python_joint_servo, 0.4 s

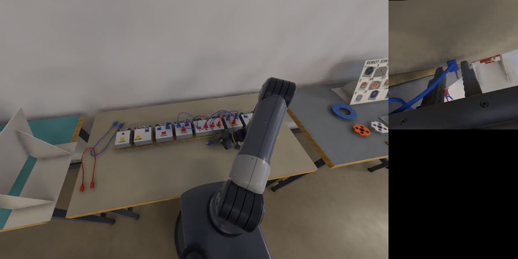R joints 35 72 90 59 72 17, 433 -42 19, 16 88 -45, -98 18 1, 26. Torso joints 574. Base. Head -10 54. Camera 13 140 770, 58 -10 -81, -18 -98 0
arm.servo_j([0.614, 1.259, 1.569, 1.022, 1.252, 0.305])
arm.gripper.move(0.026)
torso.move(0.574)
base.move(0.000, 0.000, 0.000)
head.move(-0.176, 0.943)

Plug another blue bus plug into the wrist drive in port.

arm.servo_j([0.612, 1.269, 1.563, 1.026, 1.249, 0.301])
head.move(-0.174, 0.943)
